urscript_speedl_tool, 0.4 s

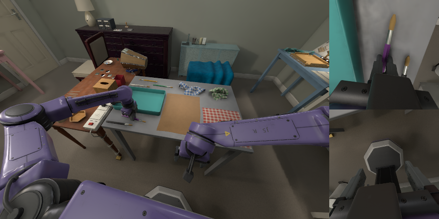R 101 484 144, 0 100 0, 97 0 -23, 94. L -209 578 439, -1 100 0, -32 0 -95, 12. Base. Camera 591, 0 75 66, 100 0 0

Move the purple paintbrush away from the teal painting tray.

speedl(in_tool([0.000, 0.000, 0.000, 0.00, 0.00, 0.00]), a=5) # right
rq_move(0) # right
speedl(in_tool([0.000, 0.000, -0.055, 0.00, 0.00, 0.00]), a=5) # left
rq_move(229) # left
set_base([0.000, 0.000, 0.000])
